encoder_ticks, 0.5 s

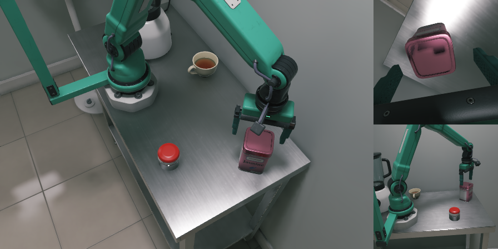R joints -25 21 102 57 68, 409 188 146, 0 0 -100, -68 -73 0, 110. Camera 702 -196 815, -50 29 -82, 49 87 1
1767,2287,3210,2693,2819,110

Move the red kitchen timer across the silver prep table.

1884,2123,3382,2689,2663,110
